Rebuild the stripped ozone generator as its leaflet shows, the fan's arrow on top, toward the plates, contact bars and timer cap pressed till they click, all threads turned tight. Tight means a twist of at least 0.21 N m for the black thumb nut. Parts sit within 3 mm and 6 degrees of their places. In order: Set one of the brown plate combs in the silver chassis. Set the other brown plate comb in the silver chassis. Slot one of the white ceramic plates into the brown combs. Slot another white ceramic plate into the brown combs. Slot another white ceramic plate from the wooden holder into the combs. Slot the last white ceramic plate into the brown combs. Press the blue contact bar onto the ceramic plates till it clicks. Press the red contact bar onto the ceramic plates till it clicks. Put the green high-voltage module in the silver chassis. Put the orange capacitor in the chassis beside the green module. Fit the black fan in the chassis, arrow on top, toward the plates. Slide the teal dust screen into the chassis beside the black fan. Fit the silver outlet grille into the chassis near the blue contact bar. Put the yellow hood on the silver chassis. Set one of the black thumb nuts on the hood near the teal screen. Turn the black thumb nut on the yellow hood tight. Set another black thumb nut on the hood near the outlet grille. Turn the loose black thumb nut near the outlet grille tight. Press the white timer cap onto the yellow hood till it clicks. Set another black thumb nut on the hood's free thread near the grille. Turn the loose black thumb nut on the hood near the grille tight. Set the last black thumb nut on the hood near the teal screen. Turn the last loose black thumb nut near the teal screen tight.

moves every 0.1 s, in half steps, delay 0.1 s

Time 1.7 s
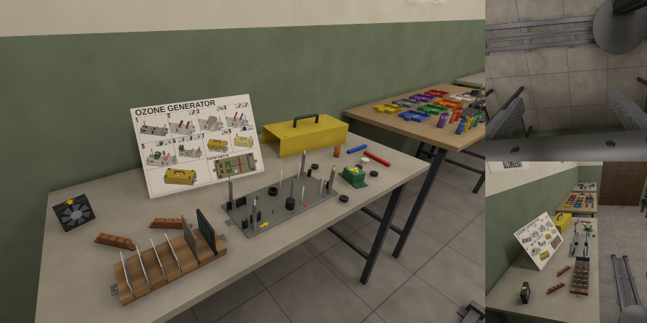C531 R616566319500600500415500447110e552486259

hold
R492494501
R478488505500498500495
R449490511500494500500
R413500518500490500495
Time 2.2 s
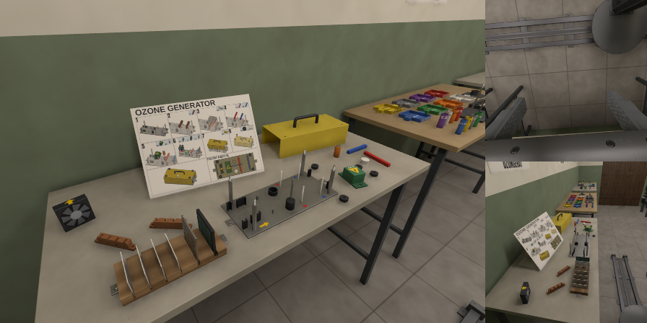C531 R613564320500600500416500446105e550485258

R392512523500488500500
R382520527500488500495
R380524527500488500500
R380526525500488500496
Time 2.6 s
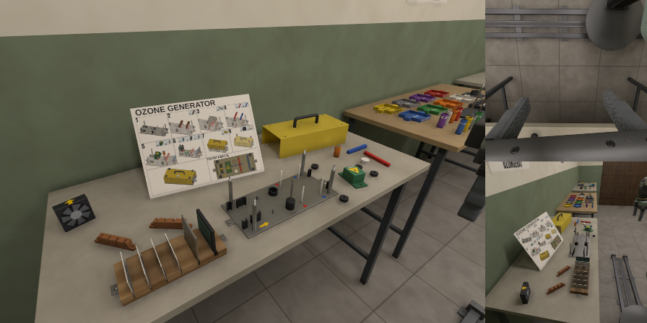C531 R589568325501600500421501439095e543484252

R380528525501486502500
R380528525501486502495
R382528527501488502500
R382528527498488501496
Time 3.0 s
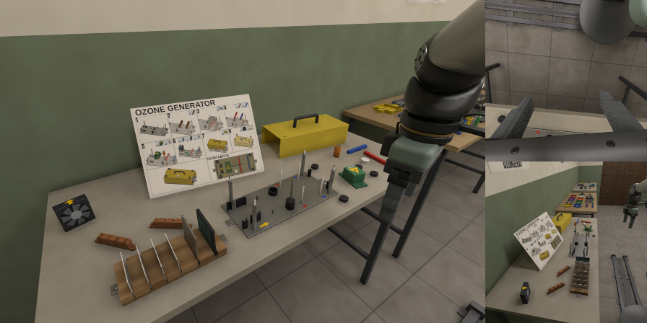C531 R562574331501600500428501431086e539484249

R380528527500488500500
R380528525501486502495
R382526525501486502500
R382526527501488502495
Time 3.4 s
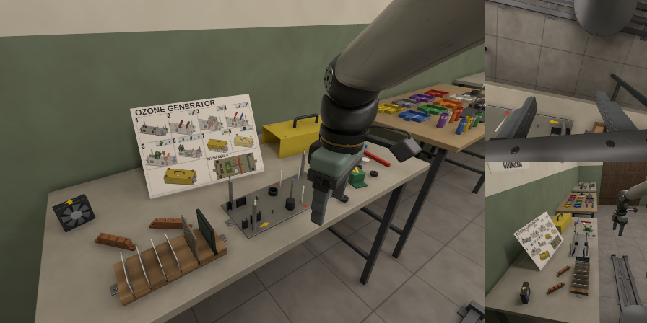C531 R535580337501600500435500424077e538484253

R380528527501488502500
R380528527500488500496
R380528525500488500500
R382528525501486502495
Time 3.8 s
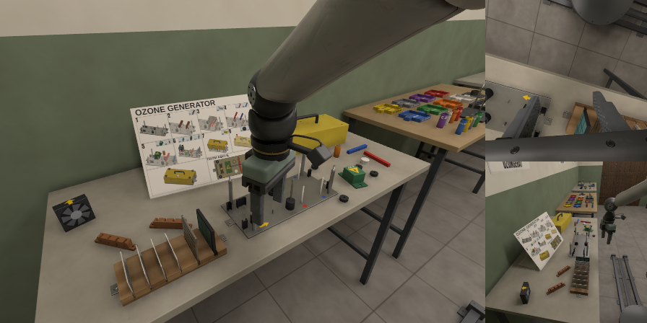C531 R509586343501600500442500418068e537486265

R382528527501486502500e482524578
R380528527501488502496e477532582
R380528527501488502500
R382526525500486500495
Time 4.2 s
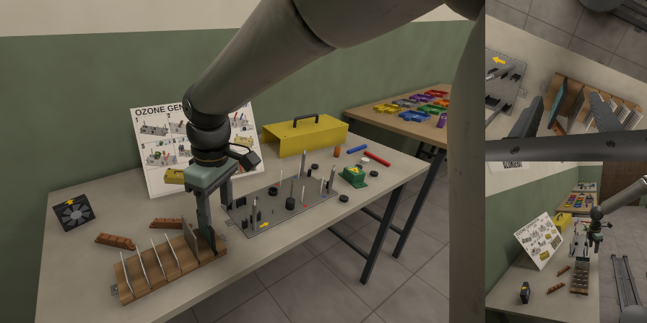C531 R482592349500600500451500413059e532491283

R382528525500486500500
R382528527501488502495
R382528527503488501500
R380528527502488499496
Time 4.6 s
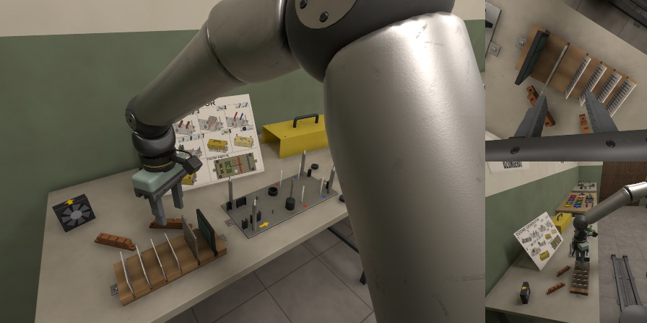C531 R456598354500600499460500409049e520502299

R380528527500488500500
R382530527501486502496
R386534525501486502500
R392540523501488502500
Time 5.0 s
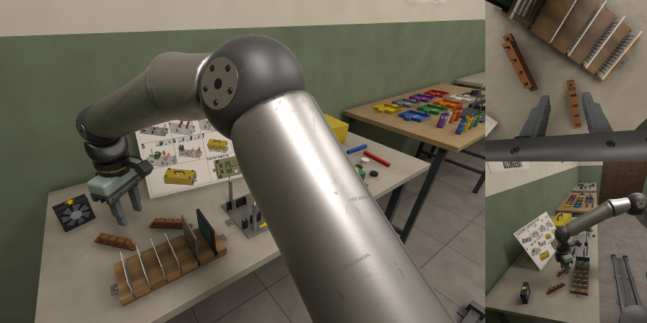C531 R429605360500600500469500405041e502518309

R418540519503492501500
R453532511503496501500
R479520507501498502500
hold
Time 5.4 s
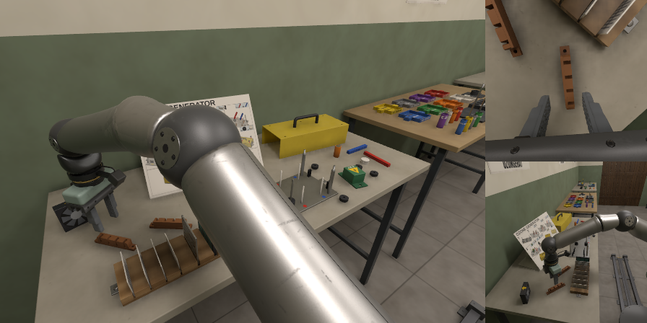C531 R414613363500600500474500403041e487535313

hold
hold
hold
R502512499
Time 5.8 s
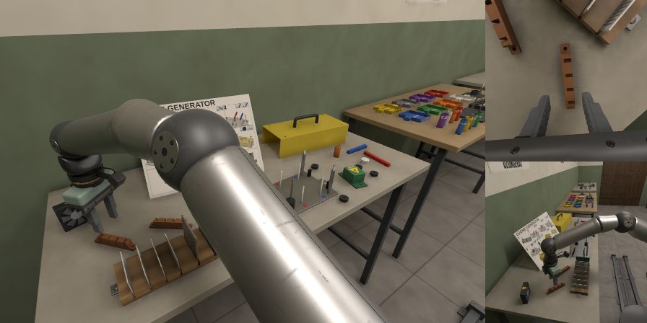C531 R413613364500600500474500403041e487536313

R505526496
R508538493499498498500
R508542493
R507544496
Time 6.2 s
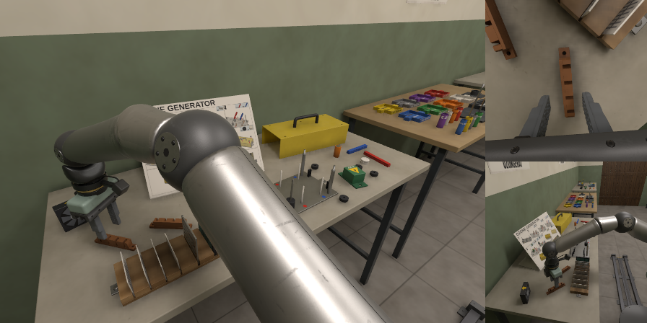C531 R415619362500600500475500403041e487537314

R504540499
R502534499
R499528498
R499516498
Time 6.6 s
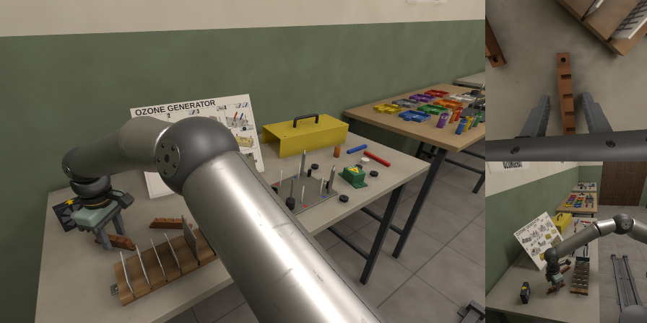C531 R415628362500600500475500403041e486539315

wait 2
R500498500500500500460
hold
R500500500
hold
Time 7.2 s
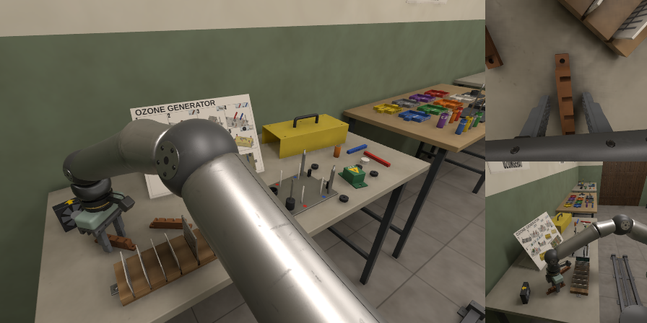C531 R415629362501600500475500403041e486540315

hold
hold
hold
hold
R500488500
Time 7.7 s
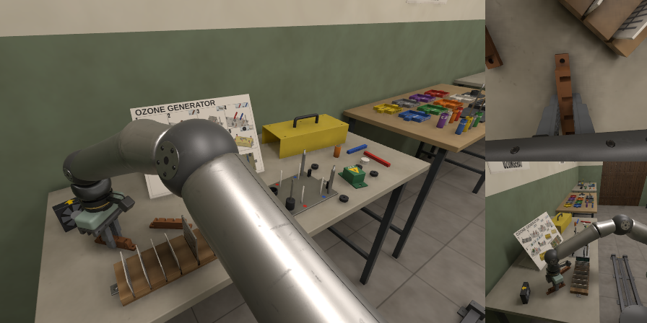C531 R415629362501600500475500403015e486540315

R500470500
R500442500501506502500
R501422502500516500500
R501412502500536500500
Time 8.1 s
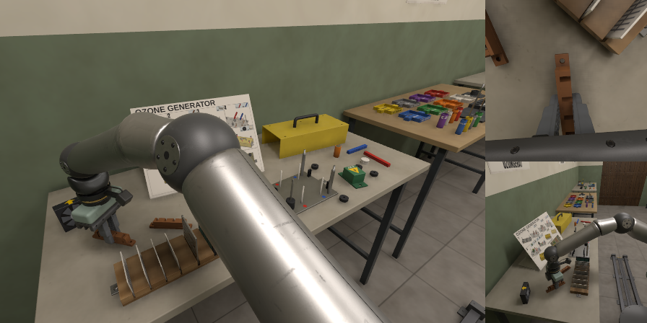C531 R415622362500600500473500404015e487537314

R500414500500552500500e505470484
R499430498500558500500
R500452500500556500500
R498472501499542498500
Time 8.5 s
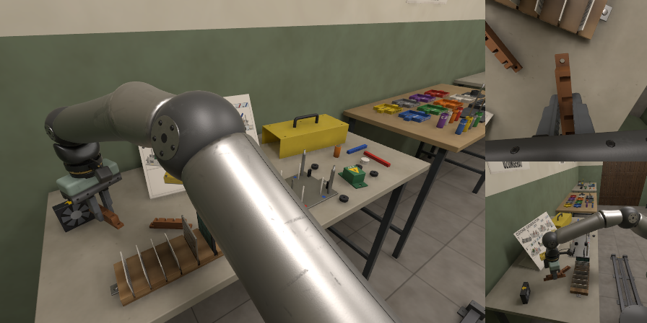C531 R415604362500600500441500419015e488530310

R500484500499526498500
R500496500500512500500
hold
hold
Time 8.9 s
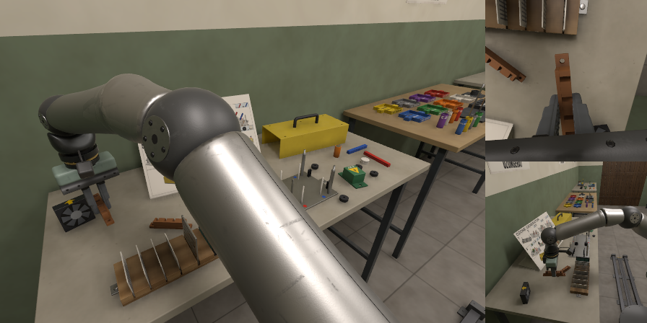C531 R415600362500600500425500434015e487529309

hold
B500496500
B500485500
B500470500
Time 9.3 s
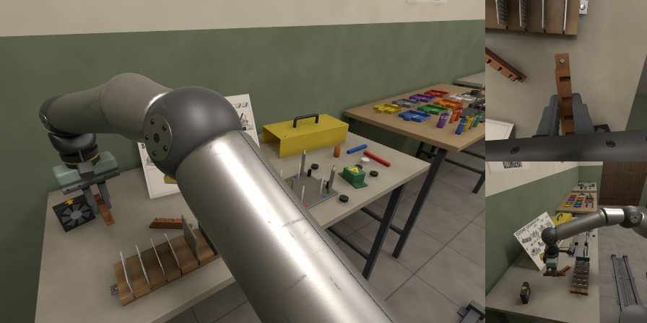C531 R416600362500600500425500434015e488529309

B500456500
B500448500
B499445500
B499448500
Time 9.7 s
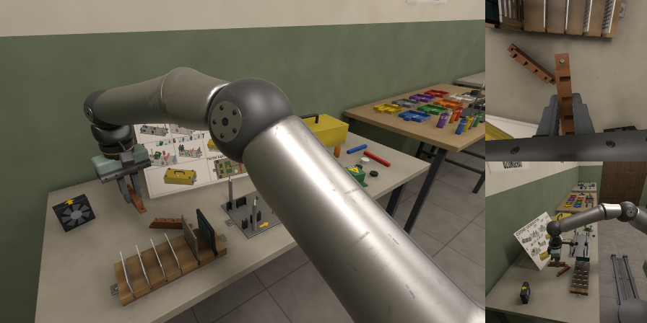C531 R433600373500600500425500434015e502529318

B500457500
B500470500
B500486500
hold
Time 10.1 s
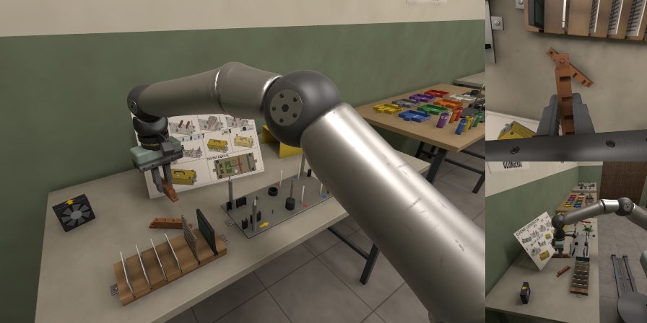C531 R448600382500600500425500434015e519529328

R497500499
hold
hold
hold
R512488504
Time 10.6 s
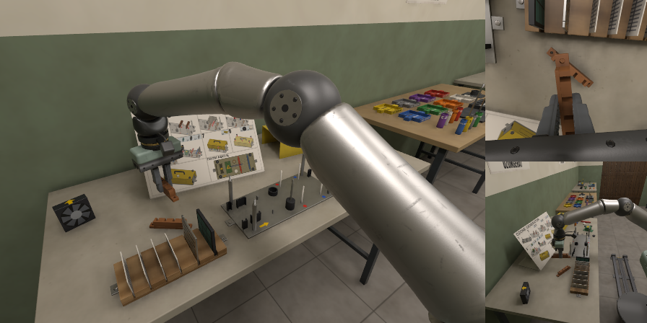C531 R447600382500600500425500434015e519529329

R529478511500502500500
R563478525500504500500
R592484537500504500500
R609488544500504500500
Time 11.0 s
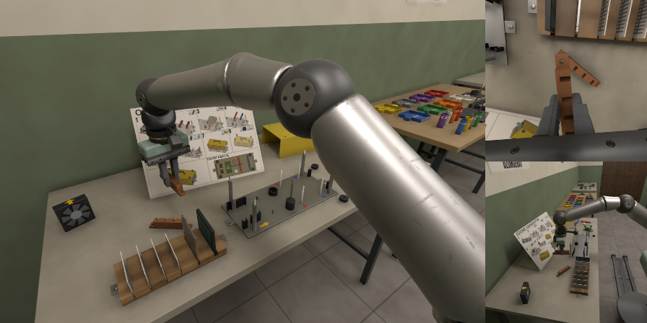C531 R455597385500600500424500435015e525525329

R616492546500506500500
R616496546500506500500
R616498546500506500500
R617500547499506498500
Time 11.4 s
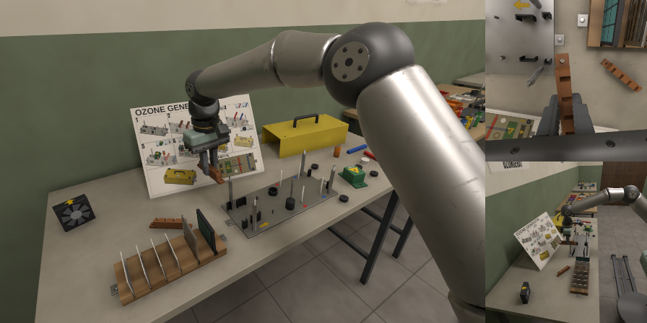C531 R480595395500600500421500438015e540516330

R619500547499506498500
R617500547500506500500
R616500546500504500500e561494511
R617500547500504500500
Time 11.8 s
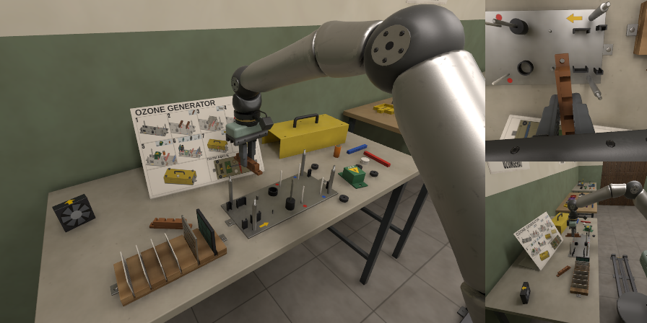C531 R506595405500600500419500442015e553512331

R619502547500506500500
R616506546500506500500
R614514544502506499500
R605530543502506499500
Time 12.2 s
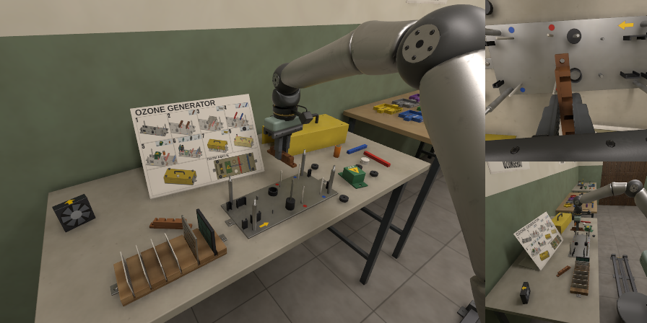C531 R532596415500600500416500445015e565513334

R590544535
R556546522499502498500
R524538509
R505522503
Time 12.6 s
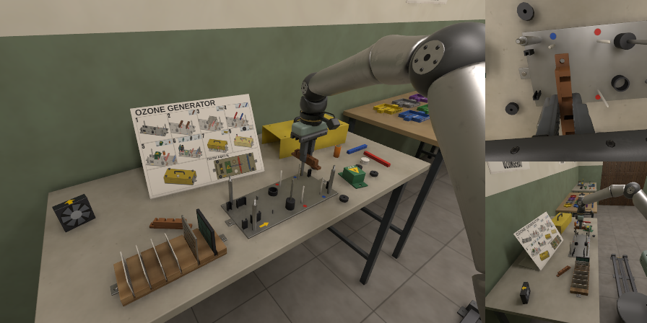C531 R551604422500600500415500448015e572518339

R503506501
hold
hold
R504502499501500502500
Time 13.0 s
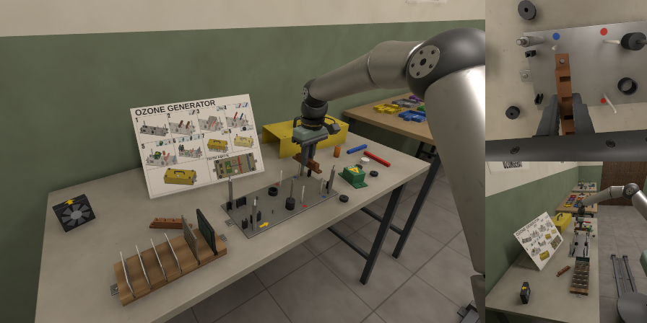C531 R552607423501600500415501448015e572519340

R509506497
R513506496
R513506496
R513506496
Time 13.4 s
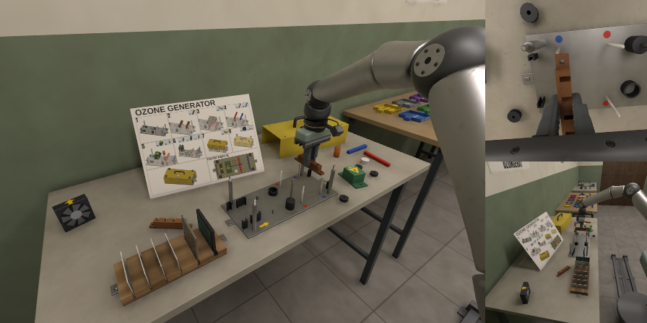C531 R554608422500600500415500448015e574518339

R511508496
R506508498
R502510499
R500512500
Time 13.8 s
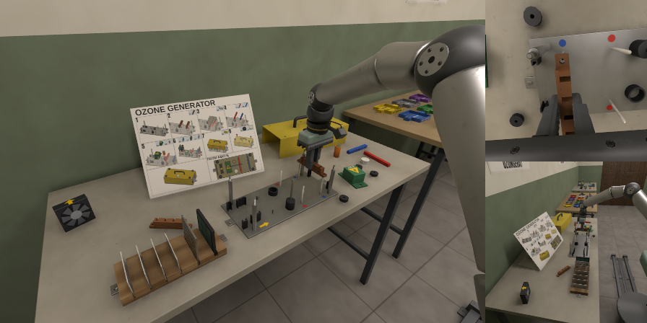C531 R556610422500600500415500448015e575518339

R500512500
R500520500
R500530500
R500542500
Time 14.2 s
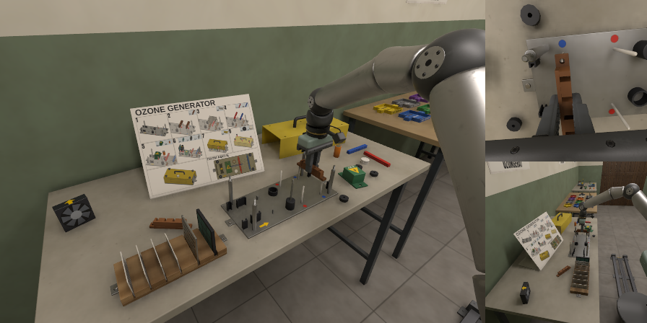C531 R556614421500600500415500448015e575519340

R500550500
R500550500
R500546500
R500532500
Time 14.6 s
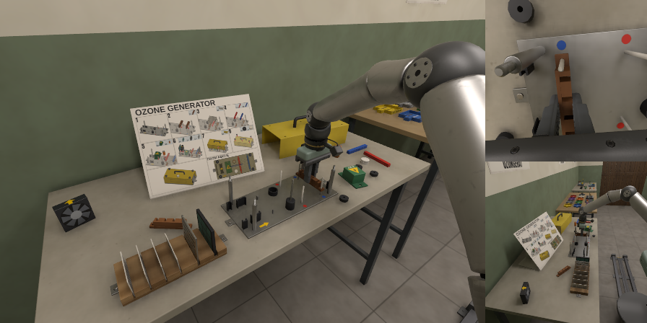C531 R556624421500600500415500448015e574523343

R500518500
hold
hold
R500502500500500500514
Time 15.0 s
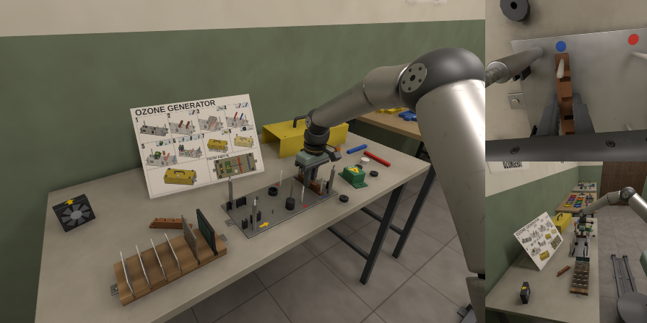C531 R556628421500600500415500448015e574525344

hold
hold
hold
hold
hold
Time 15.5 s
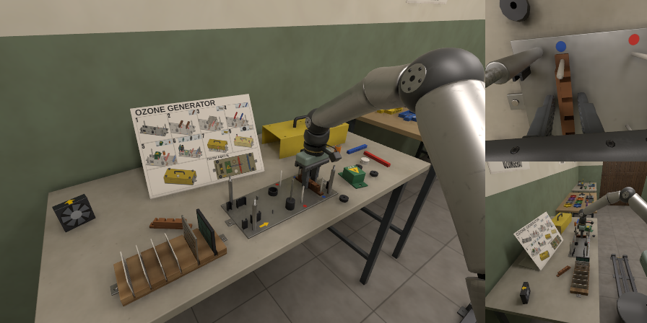C531 R556628421500600500415500448029e574525344

R500484500e509496495
R500464500
R497440499
R491422499500498500500
